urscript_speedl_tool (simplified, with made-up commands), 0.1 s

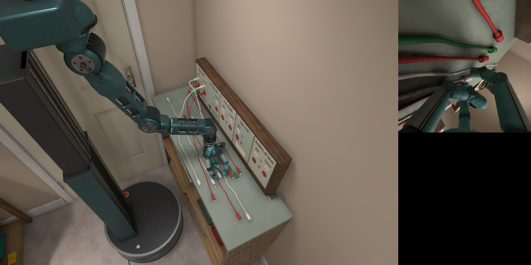R 75 1007 575, 29 64 -71, 24 -77 -60, 32, tips 0 29 106, 19 11 153, -19 11 153. Base. Camera 1864, -2 77 64, 100 2 0

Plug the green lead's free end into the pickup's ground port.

speedl(in_tool([0.000, 0.000, 0.000, 0.00, 0.00, 0.00]), a=5)
rq_move(226)
set_thumb([0.000, 0.000, 0.000])
set_index([0.000, 0.000, 0.000])
set_middle([0.000, 0.000, 0.000])
set_base([0.000, 0.000, 0.00])
